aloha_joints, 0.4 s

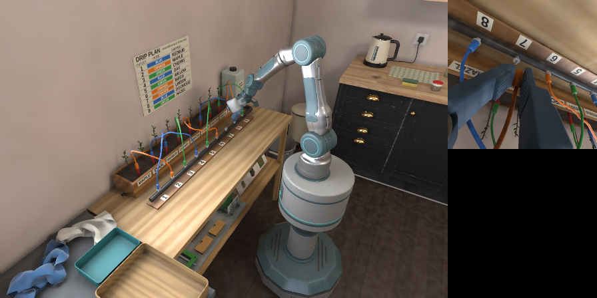R joints 35 13 121 31 28 -56, 484 -248 145, 42 0 -91, 8 100 3, 12. Torso joints 92. Base. Camera 170 1177 1001, 21 -78 -60, -97 -25 -1
[0.616, 0.227, 2.119, 0.544, 0.488, -0.970, 0.14, 0.092, 0.000, 0.000, 0.000]

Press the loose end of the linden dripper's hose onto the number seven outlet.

[0.569, 0.388, 2.029, 0.601, 0.410, -0.996, 0.00, 0.092, 0.000, 0.000, 0.000]
